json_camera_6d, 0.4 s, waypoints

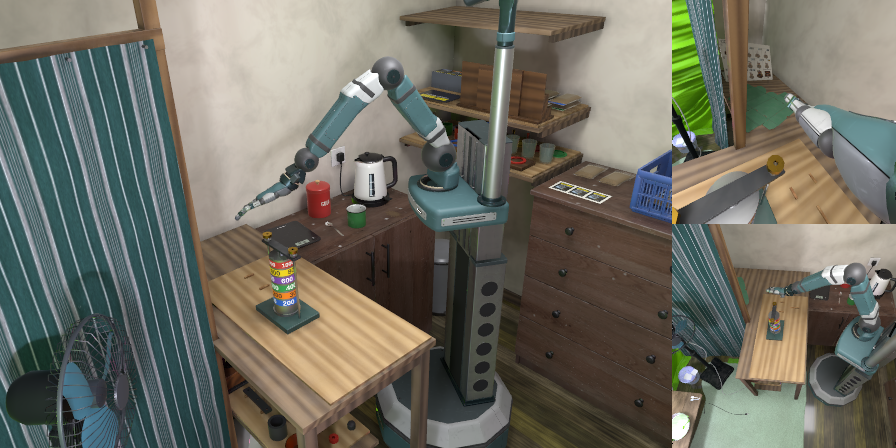R -216 2 1751, -6 100 3, -97 -6 22, 27, tips 58 103 74, 26 140 101, 5 150 105. Base. Camera 1116, -5 -88 -46
{"arm": {"position": [-0.216, 0.002, 1.751], "rotation": [-0.223, 0.014, -0.975, -0.973, -0.060, 0.222], "gripper": 0.027, "thumb": [0.058, 0.103, 0.074], "index": [0.026, 0.140, 0.101], "middle": [0.005, 0.150, 0.105]}, "base": [0.000, 0.000, 0.000]}

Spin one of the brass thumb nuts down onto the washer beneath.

{"arm": {"position": [-0.216, 0.002, 1.752], "rotation": [-0.223, 0.014, -0.975, -0.973, -0.059, 0.222], "gripper": 0.000, "thumb": [0.033, 0.079, 0.095], "index": [0.029, 0.113, 0.120], "middle": [0.006, 0.040, 0.066]}, "base": [0.000, 0.000, 0.000]}
